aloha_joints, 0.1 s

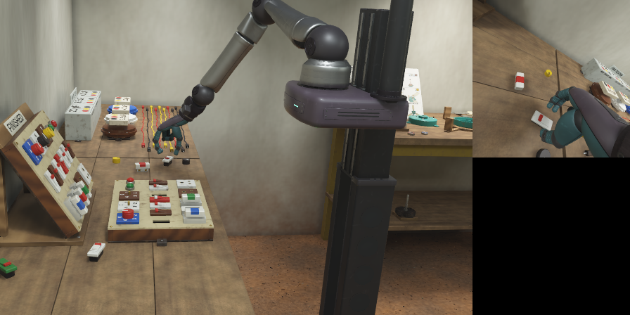R joints 74 76 28 86 -6 -5 -45, 454 -405 51, 0 0 -100, 93 -37 0, 43, tips 15 18 124, 24 76 125, 6 75 125, -10 40 66, -21 39 60. Torso joints 848. Base. Camera 549 1355 559, -18 -94 -28, -98 17 6
[1.288, 1.319, 0.495, 1.497, -0.101, -0.086, -0.787, 0.44, 0.015, 0.018, 0.124, 0.024, 0.076, 0.125, 0.006, 0.075, 0.125, -0.010, 0.040, 0.066, -0.021, 0.039, 0.060, 0.848, 0.000, 0.000, 0.000]

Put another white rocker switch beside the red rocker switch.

[1.287, 1.337, 0.494, 1.488, -0.106, -0.093, -0.791, 0.36, 0.015, 0.024, 0.124, 0.024, 0.071, 0.125, 0.006, 0.070, 0.125, -0.010, 0.040, 0.067, -0.021, 0.039, 0.059, 0.848, 0.000, 0.000, 0.000]
